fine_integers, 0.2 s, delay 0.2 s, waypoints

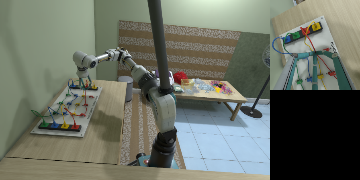R 527 -432 89, -2 -32 -95, -42 86 -28, 0, tips 0 -4 200, 7 6 202, -5 3 201. Base. Camera 465 719 732, -25 -83 -49, -97 24 8
52674,-43155,8861,6364,-29414,4819,0,0,-398,20049,705,565,20153,-532,279,20108,0,0,0

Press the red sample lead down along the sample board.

45399,-43437,5861,3676,-30972,1104,745,0,859,19530,-940,-513,19395,969,-598,19387,17,-39,6
